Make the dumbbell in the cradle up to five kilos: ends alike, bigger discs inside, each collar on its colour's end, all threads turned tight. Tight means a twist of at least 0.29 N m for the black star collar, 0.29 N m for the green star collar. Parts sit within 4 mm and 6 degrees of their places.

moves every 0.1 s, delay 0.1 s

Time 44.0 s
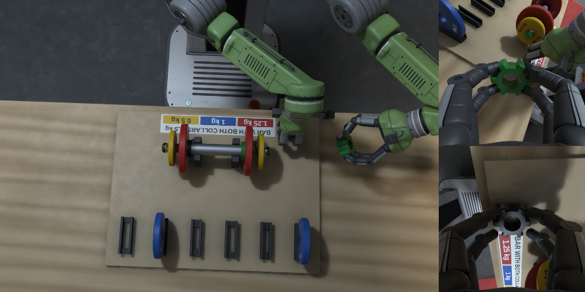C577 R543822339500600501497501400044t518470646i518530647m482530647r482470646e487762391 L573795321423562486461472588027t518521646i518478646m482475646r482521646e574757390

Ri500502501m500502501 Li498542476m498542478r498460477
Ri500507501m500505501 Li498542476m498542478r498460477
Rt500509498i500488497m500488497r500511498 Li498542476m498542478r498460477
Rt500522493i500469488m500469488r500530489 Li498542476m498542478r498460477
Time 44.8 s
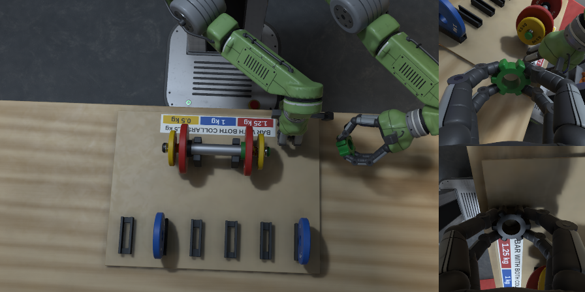C577 R543824339500600501497501400031t518475646i518523646m482524646r482476646e486763392 L573795321423562486461472588027t518521646i518478646m482475646r482521646e574757390

R499495501t501529486i500460478m500458477r500541477 L498499501i498542476m498542478r498460477
R499486501r500541478 L494500501501500502500i498542476m498542478r498460477
R497475499498499499500m500460478 L490500501503499504500i498542476m498542478r498460477e500502498
R494464494496497495500t501528487 L488500501505499505500i498542476m498542478r498460477e499503497
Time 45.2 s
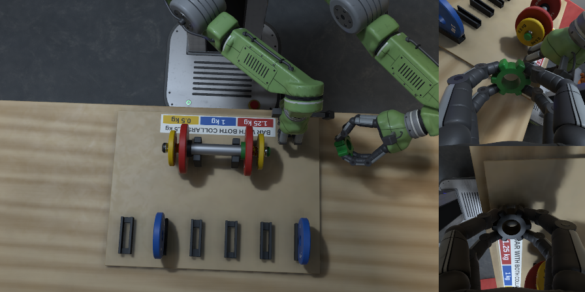C577 R543820339500600500497500400027t518477645i518521645m482522645r482477645e486762392 L572795321421560487462469587027t518521646i518478646m482475646r482521646e574757390

R490458490493495491500e486498504 L485501501506499506500i498542476m498542478r498460477e499501497
R487456486491493489500 L482502500506498507500i498542476m498542478r498460477
R484456484490492489500 L481502500507498507500i498542476m498542478r498460477
R483457484490492488500 L480502501507498508500i498542476m498542478r498460477
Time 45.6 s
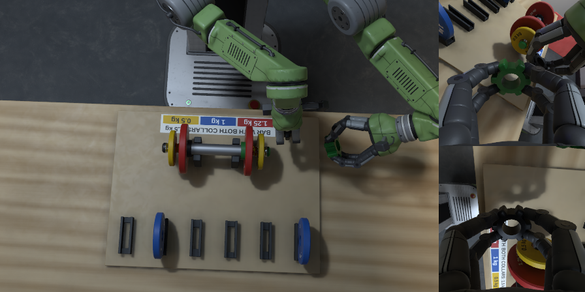C577 R539802333515598489505488401027t518478645i518521645m482522645r482477645e480761394 L565796321416553490463458583027t518521646i518478646m482475646r482521646e573758390

R480462484490492488500 L479502501507498509500i498542476m498542478r498460477
R475469486490492488500 L479503500508497509500i498542476m498542478r498460477
R469475487490491487500 L479503500508497508500i498542476m498542478r498460477
R462483488491491487500 L479502500508498508500i498542476m498542478r498460477
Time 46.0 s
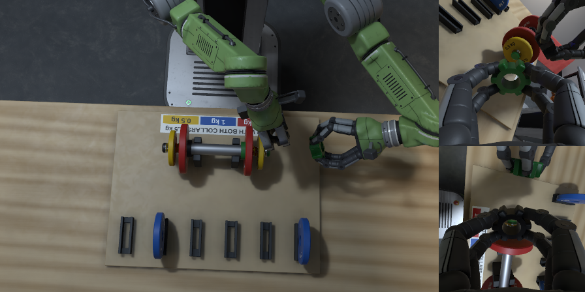C577 R530786326535591478513471405027t518477645i518521645m482522645r482477645e471762397 L556797320410543493467443576027t518521646i518478646m482475646r482521646e571759389

R457489489492491487500 L479502501508498509500i498542476m498542478r498460477
R453495490492491487500 L479503501507498509500i498542476m498542478r498460477
R451499491492491487500 L480504500507498508500i498542476m498542478r498460477
R449501492492491487500 L481504500508498508500i498542476m498542478r498460477
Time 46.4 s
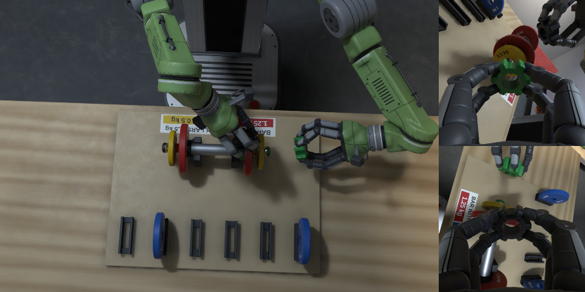C577 R511782320556578473519456412027t518477645i518521645m482522645r482477645e459767403 L547799320405532495473431567027t518521646i518478646m482475646r482521646e569760389

R449500492491491487500 L483505501507498508500i498542476m498542478r498460477
R449501491491491487500 L485506501506498508500i498542476m498542477r498460476
R448501491492490487500 L487507500506499508500i498542476m498542477r498460476
R449501491492490488500 L490510500506501509500i498542476m498542478r498460477
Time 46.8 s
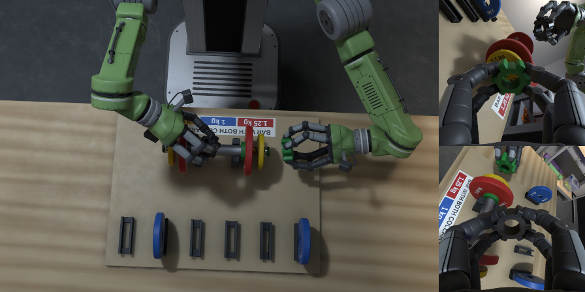C577 R489782317574561473520441422027t518477645i518521645m482522645r482477645e451771406 L540801320402520495481421558027t518521646i518478646m482475646r482521646e567763388

R451503492492491487500 L492513501505503510500i498542476m498542477r498460477
R454508496492491487500 L493514501504503509500i498542476m498542477r498460477
R458515502493491487500 L494513501504503508500i498542476m498542477r498460477
R464526512494491487500 L496511501503503507500i498542476m498542477r498460477
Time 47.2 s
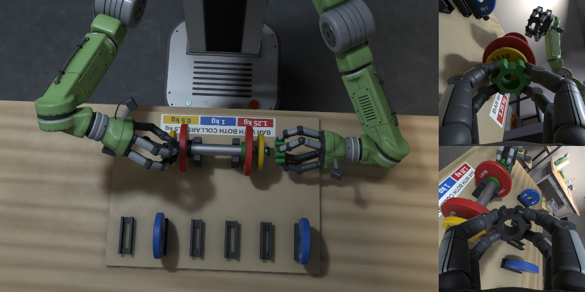C577 R466785314590539479517427434027t518477645i518521645m482522645r482477645e440772398 L536807320400505501496414551027t518521646i518478646m482475646r482521646e570767380

R471534518496492487500 L497508501502502505500i498542476m498542477r498460477
R480536519497492487500 L498504502501501503500i498542476m498542477r498460477
R489534515496492488500 Li498542476m498542477r498460477
R497530509494493487500 Li498542476m498542477r498460477
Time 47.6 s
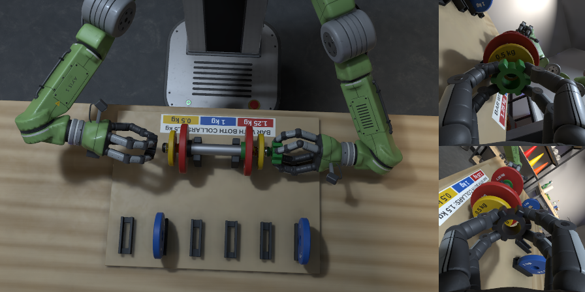C577 R457799321597521487510421440027t518477645i518521645m482522645r482477645e435774396 L535810320400499503502413550027t518521646i518478646m482475646r482521646e570769377

R502525504493493487500 Li498542476m498542478r498460477
R505520501493494489500 Li498542476m498542478r498460477
R505514501495496492500 Li498542476m498542478r498460477
R503507502e498505493 Li498542476m498542477r498460477
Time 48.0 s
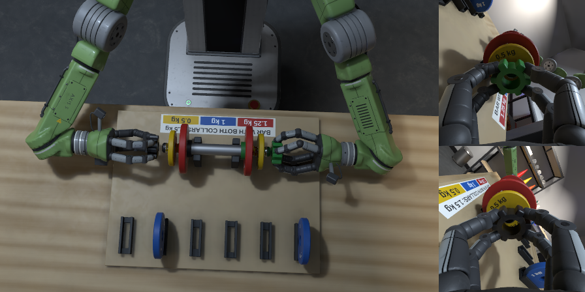C577 R458809322600502496499414449027t518477645i518521645m482522645r482477645e430776387 L535810320400500503502413550027t518521646i518478646m482475646r482521646e570769377

R501501502499500500500e500505499 Li498542476m498542477r498460477
Re500502500 Li498542476m498542478r498460477
Li498542476m498542478r498460477
Li498542476m498542478r498460477
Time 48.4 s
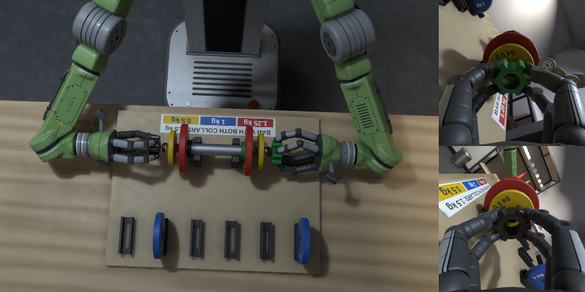C577 R458810323600500496499413450027t518477645i518521645m482522645r482477645e430777386 L535810320400500503502413550027t518521646i518478646m482475646r482521646e570769378

Li498542476m498542478r498460477
L501499500i498542476m498542478r498460477
R501499501 Li498542476m498542478r498460477
Li498542476m498542478r498460477
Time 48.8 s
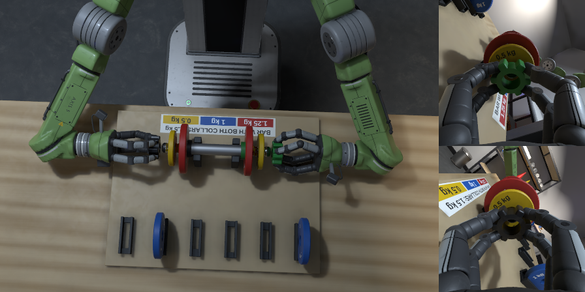C577 R458810322600501496499413450027t518477645i518521645m482522645r482477645e430777386 L535810320400500503502413550027t518521646i518478646m482475646r482521646e570769378

Li498542476m498542478r498460477
Li498542476m498542478r498460477
Li498542476m498542478r498460477
Li498542476m498542478r498460477e499503501
R502498501 L499499502i498542476m498542478r498460477
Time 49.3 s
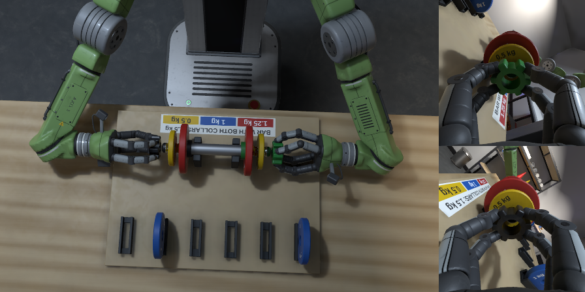C577 R458810322600501496499413450027t518477645i518521645m482522645r482477645e430777386 L535810320400500503502413550027t518521646i518478646m482475646r482521646e571769377

R503498501 L498498502i498542476m498542478r498460477e497505503
R504498501e501501500 L497498502i498542476m498542478r498460477e497507504
R504498501e501498499 L496499502i498542476m498542478r498460477e497506504
R504499501e501499499 L496499501i498542476m498542478r498460477
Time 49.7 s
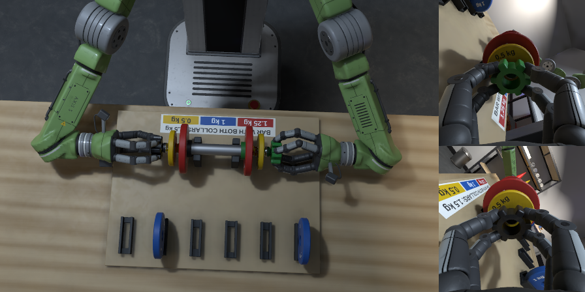C577 R460810322600501496499413450027t518477645i518521645m482522645r482477645e431778386 L534810320400500503502413550027t518521646i518478646m482475646r482521646e569772379

Re501501499 L497499501i498542476m498542478r498460477
R502499501 L498499501i498542476m498542478r498460477
Lt501471487i498542476m498542478r498460477
R502499501501500500500 L498500501499500500500i498542476m498542478r498460477
R502499501518500499500 L497500501483500501500i498542476m498542478r498460477
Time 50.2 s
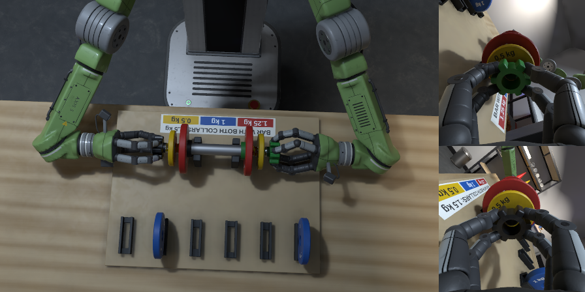C577 R460810322600501496499413450027t518477645i518521645m482522645r482477645e431778387 L533810320400500503502413550027t518521646i518478646m482475646r482521645e569773380

R502499501539500499500 L497500501462500502500i498542476m498542478r498460477
R502499501549500499500e499493496 L498500500451500501500i498542476m498542478r498460477e498507502
R502499501551500498500 L498500501448500501500i498542476m498542478r498459477
R502499501552500498500 L498499501448500502500t501471486i498542476m498542478r498459477
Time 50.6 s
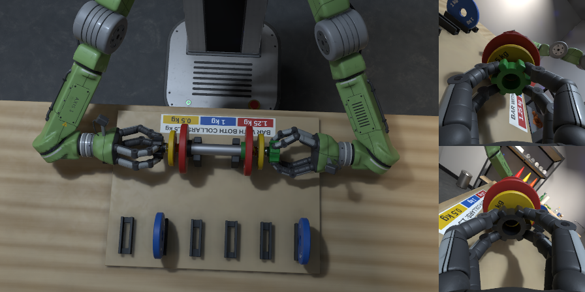C577 R460810322600501497498446416027t518477645i518521645m482522645r482477645e431775385 L533810320400500503503445584027t518521646i518478646m482476646r482521646e568775381

R502499501552500498500 L498499501448500502500i498542476m498542478r498460477
R502499501552500498500e498490495 L498499501447500502500i498542476m498542478r498460477e496520507
R502498501552500499500 L498499501447500501500i498542476m498542478r498460477
R502498501552500499500 L498498501448500501500i498542476m498542478r498460477
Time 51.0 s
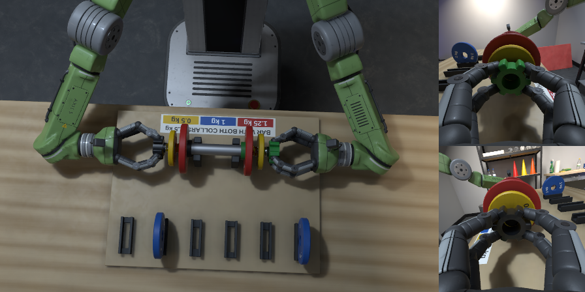C577 R461810322600500497497530405027t518477645i518521645m482522645r482477645e429770382 L533810320400500504503530595027t518521646i518478646m482475646r482521645e567783384

R501499501552500498500 L498498501448500502500i498542476m498542478r498459477
R501498501552500498500 L498498501447500502500i498542476m498542478r498460477
R501498501552500499500 L499498502448500502500i498542476m498542478r498459477
R501498501552500499500 L499498502448500502500i498542476m498542478r498459477
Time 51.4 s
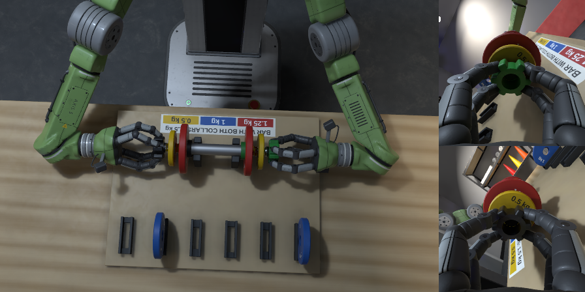C577 R461810322600500497499589454027t518478645i518521645m482522645r482478645e429770383 L533810320400500504502589546027t518521646i518478646m482476646r482521646e566787385

R501498501552500498500 L499498502447500501500i498542476m498542478r498459477
R501499501552500498500 L499498502447500501500i498542476m497542478r498459477
R501498501551500499500 L499498502449500501500i498542476m497542478r498459477
R499498501535500499500 L501499502465500501500i498542475m497542478r498459477
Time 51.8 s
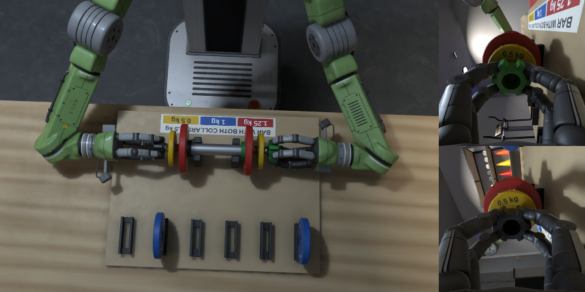C577 R461810322600499497502595530027t518478645i518521645m482522645r482478645e429770383 L533810320400500504499595470027t518521646i518478646m482476646r482521646e566789386

R497499501 L503499501i498542476m497542478r498459477
R496499501503501500500 L504499501497500500500i498542476m497542478r497459477
Li498542476m497542478r497459477
Li498542476m497542478r497459477
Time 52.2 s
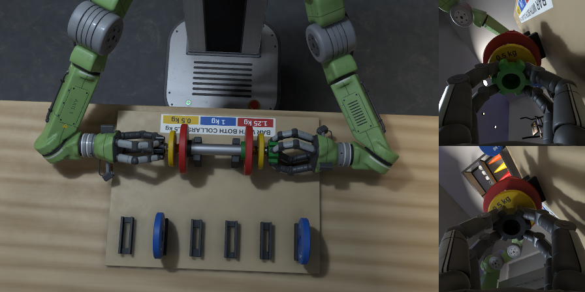C577 R461810322600499496502587550027t518477645i518521645m482522646r482478645e429770383 L533810320400500504498587451027t518521646i518478646m482476646r482521646e566790386

Li498542476m497542478r497459477
R500499501500500500500 L500499501i498542476m497542478r497459477
Li497542476m497542478r497459477
Li497542476m497542478r497459477
Li497542476m497542478r497459477
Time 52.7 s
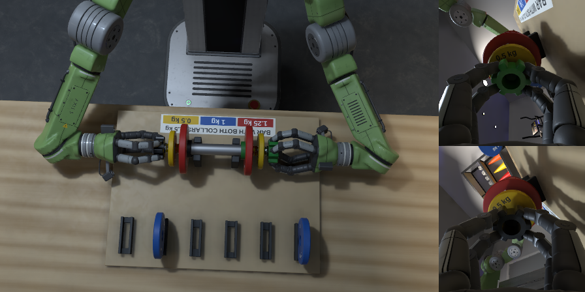C577 R461810322600499497502587550028t518477645i518521645m482522645r482477645e430770383 L533810320400500503498587451027t518521646i518478646m482475646r482521646e566790386

Rt501526489i500463481m500461479r500539480 Lt501472487i498541477m497540479r497461478
R499499501t500513496i500480493m500479493r500520493 L502499501t501486495i499522492m499521493r499479492
R497499501t500499500i500499500m500499500r500501500 L503499501t500501500i500501500m500501500r500499500
R496499501i500501500m500501500r500499500e499502500 L504499502i500499500m500499500r500501500
Rt500499500i500501500m500501500r500499500e499502501 Lt500501500i500499500m500499500r500501500
Rt500499499i500501499m500501499r500499499 Lt500501499i500499499m500499499r500501499
Rt500498499i500502499m500502499r500498499 Lt500502500i500498500m500497500r500502500
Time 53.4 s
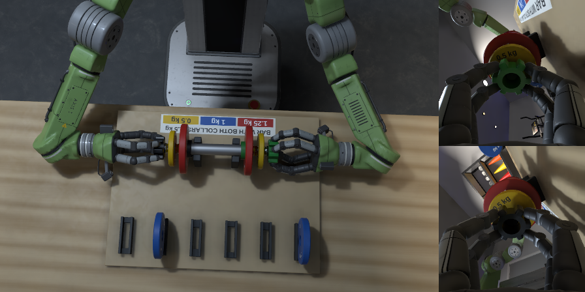C577 R460810322600499496502586550033t518475646i518524646m482525646r482475646e429771383 L534810320400500503498587451033t518524646i518475647m482473646r482524647e566790386

Rt501490500i500511500m500510500r500490500 Lt500509500i500491500m500490500r500510500
Rt501489501i500514500m500513500r500489500 Lt500513500i500488500m500489500r500513500
Rt501492501i500510501m500509501r500491501 Lt500510500i500491500m500493500r500510500
Rt500497501i500504501r500496501 Lt500504500m500498500r500505500
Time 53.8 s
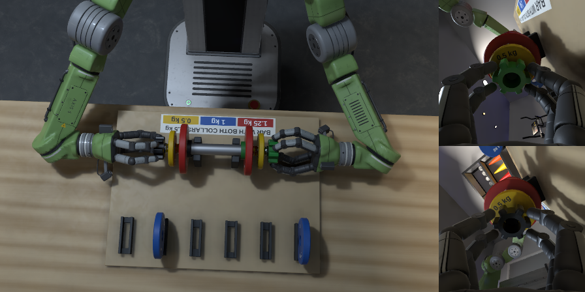C577 R460810322600499496502587550053t518465646i518534646m482535646r482466646e429770383 L534810320400500504498587451052t518534646i518467646m482465646r482533646e566790386

hold
Rm500499500
hold
R501499501e501503502 L499499501
hold
R501499502 L499499501
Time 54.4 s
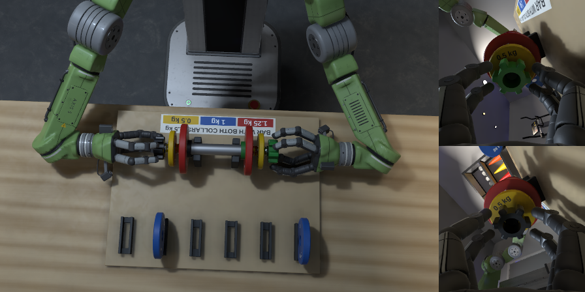C577 R460810322600499496502587550056t518464647i518536647m482536647r482464647e429771383 L534810320400500504498587451056t518536646i518465646m482464646r482536646e566790386

R501499501485500500500 L499499501514500500500
R501500501463500501500 L499500501537500499500
R500499501449500502500 L500499501550500498500
R500499501445500501500 L500499501554500499500
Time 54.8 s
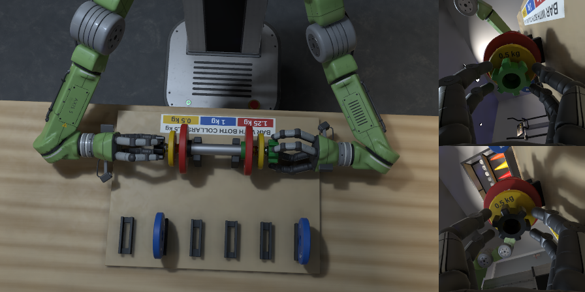C577 R460810322600499497501597525056t518464647i518536647m482536646r482464647e430773384 L533810320400500504499597475056t518536646i518465646m482464646r482536646e566790386

R500499501445500501500 L500500501555500499500
R500499501446500501500 L500500501555501499500
R500500501446500501500 L500499501554500499500
R500500501445500501500 L500499501554500498500
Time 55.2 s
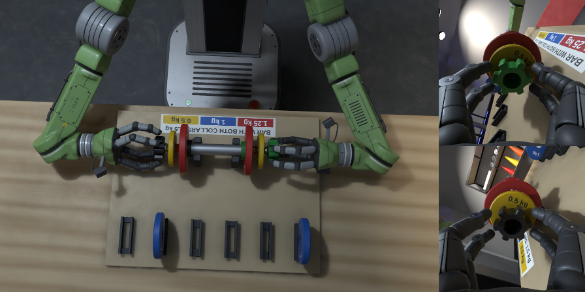C577 R460810322600500497498577437056t518464647i518536647m482536646r482464647e432780387 L533810320400499504502577564056t518536646i518465646m482464646r482536646e566785385

R500499501445500502500 L501499502554500498500
R500499501445500502500 L501499502555500499500
R500499502446500501500 L500499501555500499500
R500499501446500501500 L500499501554500498500
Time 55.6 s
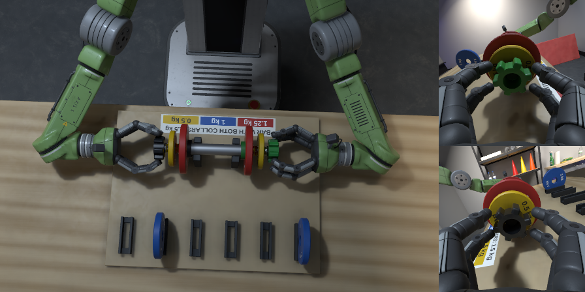C577 R460810322600501497497515401056t518464647i518536647m482536646r482464647e432784388 L533810320400499504503515599056t518536646i518464646m482464646r482536646e567782384

R500500501446500501500 L500500501554500498500
R500499501445500501500 L500500501555500499500
R500499501445500502500e500502500 L500499501554500499500e502492496
R500499501445500502500e500498499 L500499501554500498500e500500500
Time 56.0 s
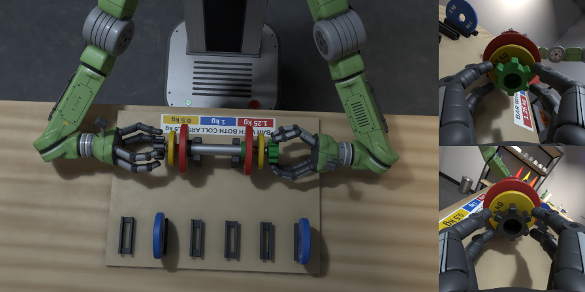C577 R460810322600500497498437422056t518464647i518536647m482536646r482464647e433787389 L533810320400499503503436577056t518536646i518464646m482464646r482536646e568776381

R500499502445500501500e499497499 L500499501555500498500e500502500
R500499501445500501500i500499500r500501500e499497499 L500499501555500498500e500501500
R500500501445500502500t500506500i500494500m500494500r500506500 L500499501554500498500t500494500i500506500m500506500r500494500e501497498
R500500501445500502500t500512500i500488500m500488500r500512500e501504501 L500499501554500499500t500488500i500511500m500511500r500488500e501496498
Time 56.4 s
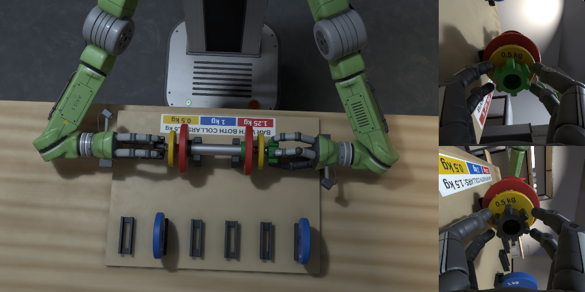C577 R460810322600500496500400495056t518464647i518536647m482536646r482464647e433787389 L533810320400500503500400504056t518536646i518464646m482464646r482536646e568776382

R500499501460500501500t500512500i500488500m500488500r500512500 L500499501540500499500t500488500i500512500m500512500
R501498501482500500500t500502499i500497499m500498499r500503499 L500499501518500499500t500499500i500502500m500502500r500498500
R501499501511500500500t500508497i500487496m500488496r500513496 L500499501490500500500t500491497i500514496m500514496r500486496
R501500501537500499500t500518493i500474489m500474490r500526489 L500499502463500501500t500480493i500529489m500528489r500472489
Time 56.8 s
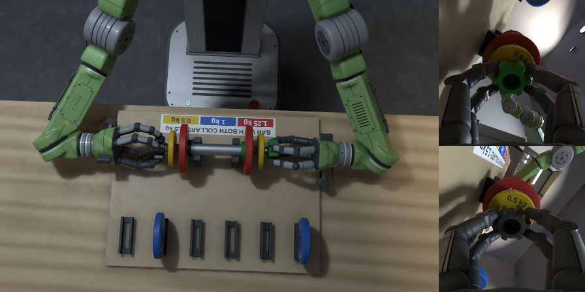C577 R460810322600500496502414550035t518474647i518525647m482526646r482474647e433788390 L533810320400500503498414450036t518526647i518474646m482474646r482526646e568774381

R500499501551500499500t500517494i500476491m500475491r500524491 L500499502448500502500t500475491i500535485m500534486r500466485
R500499501555500499500t500518494i500476491m500473490r500524491 L500499501445500502500t500475490i500537483m500534484r500465483
R500499501555500498500t500520492i500473488m500470487r500528488 L500500501445500502500t501474488i500539480m500536482r500463481
R500499501554500498500t501523490i500469485m500466484r500532485 L500500501444500502500i500538481m500535483
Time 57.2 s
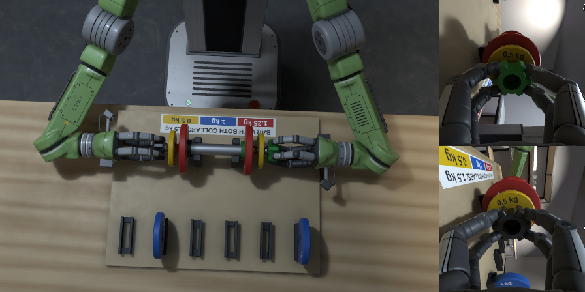C577 R461810322600501496500403474029t518476645i518521645m482524645r482478645e433784389 L533810320400500503501403525029t517522645i518477646m482479645r482523645e567780383

R500499501554500499500t501526488i500465482m500463481r500535482 L500500501445500501500t501476489i500535483m500533484r500465483
R500499501555500499500t501527488i500464481m500461480r500537481 L500500502445500501500t501477490i500534484m500531486r500466484
R500499501555500498500 L500500501445500502500i500533485m500530487r500468485
R500499501555500498500 L500500501445500502500t501478491i500532485m500529487r500468486
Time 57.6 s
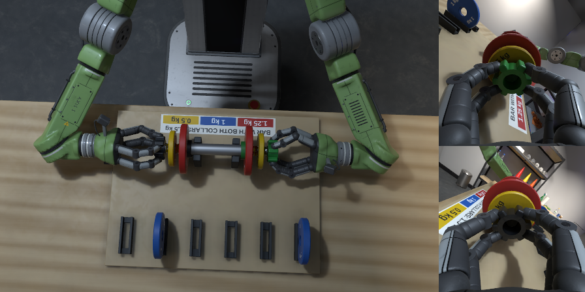C577 R461810322600501497498445416028t518477645i518521645m482523645r482479645e432781387 L533810320400500503503445583029t518522645i518477646m482479645r482523645e566784385

R500499501555500499500 L500500501445500501500i500532486
R500499501555500499500 L500500501445500501500t501479491r500469486
R500499501554500498500t501526489m500462481r500535482 L500500501445501502500
R500499501554500498500 L500500501445501502500
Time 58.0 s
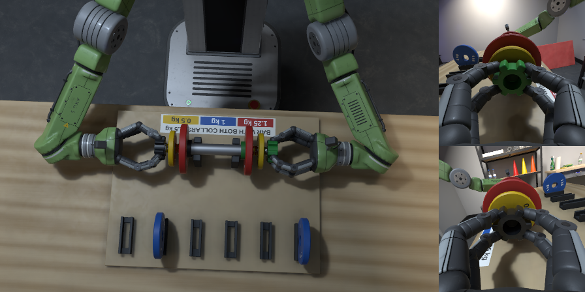C577 R461810322600500497497526403028t518477645i518521645m482524645r482479645e431774384 L533809320400500503503525597030t518523645i518477646m482479645r482523645e566787386

R500499501555500499500 L500500501445500501500i500531486m500528488
R500499501555500499500t501525489i500465482m500463481 L500500501445500501500
R500499501555501498500 L500500500445500502500
R500499501555501498500t501524490i500467483m500465483r500533484 L500500500445500502500t501480492i500530487m500527489r500471487
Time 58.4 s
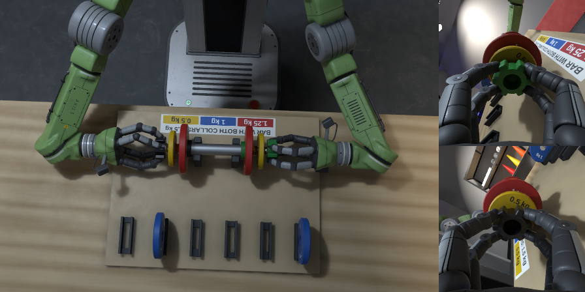C577 R461810322600500497499593464028t518477645i518521645m482524645r482479645e430770383 L532810320400500504501593537030t518522645i518477646m482479645r482523645e565790387

R500499501555500499500t500512496i500483494m500482494r500517494 L500500500445500501500t500490497i500515495m500514496r500485495
R500499501554500499500t500499500i500499500m500499500r500501500 L500500500446501501500t500501500i500501500m500501500r500500501
R500499501540500499500i500501500m500501500r500499500e504519509 L500500500460501501500i500499500m500499500r500501500e501499497
R499500501518500499500t500499500i500501500m500501500r500498500 L500499500482500500500t500502500i500499500m500499500r500502500
